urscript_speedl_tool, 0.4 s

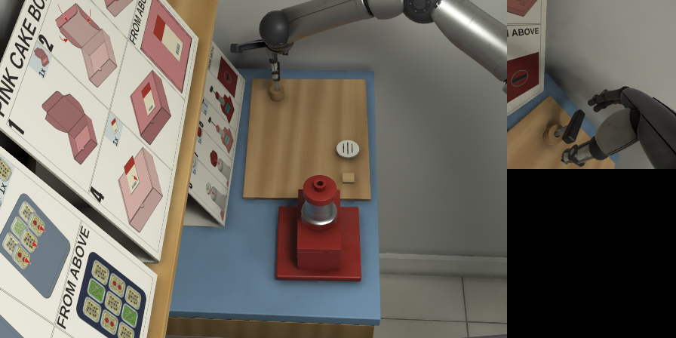R -7 1241 1364, 0 100 0, 7 0 100, 70, tips 12 -2 105, 20 80 105, 5 81 105, -9 34 55. Base. Camera 1352, -3 76 65, 100 4 0

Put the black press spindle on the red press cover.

speedl(in_tool([0.001, 0.013, 0.013, 0.17, 0.01, -0.09]), a=5)
rq_move(33)
set_thumb([0.000, 0.000, 0.000])
set_index([0.000, 0.000, 0.000])
set_middle([0.000, 0.000, 0.000])
set_ring([0.000, 0.000, 0.000])
set_base([0.000, 0.000, 0.000])
